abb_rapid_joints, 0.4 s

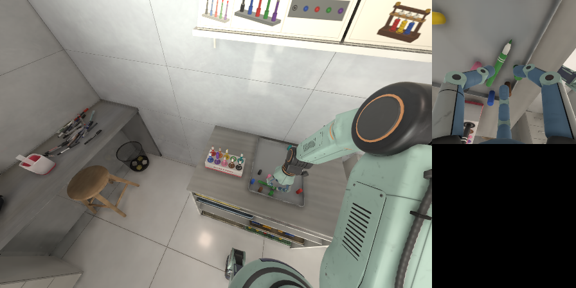R joints -3 36 119 1 19 -166, 408 26 79, 0 1 -100, -98 21 1, 34, tips 0 -25 146, 22 13 146, -21 12 146. Torso joints 302. Base. Camera 41 233 787, 58 19 -79, 31 -95 0
MoveAbsJ [-3.0,35.7,119.5,1.1,19.0,-166.1], vmax, fine, tool0;
g_MoveTo 33.9;
Set_thumb [0.0,-25.1,146.3];
Set_index [21.7,12.7,146.2];
Set_middle [-21.3,12.5,146.2];
Set_torso [302.1];
Set_base [0.0,0.0,0.0];

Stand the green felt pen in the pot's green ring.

MoveAbsJ [-3.1,37.0,119.3,-0.4,17.9,-168.2], vmax, fine, tool0;
g_MoveTo 34.5;
Set_thumb [0.0,-25.8,147.0];
Set_index [22.6,13.3,146.4];
Set_middle [-21.5,12.5,146.3];
Set_base [-0.2,-0.2,0.0];
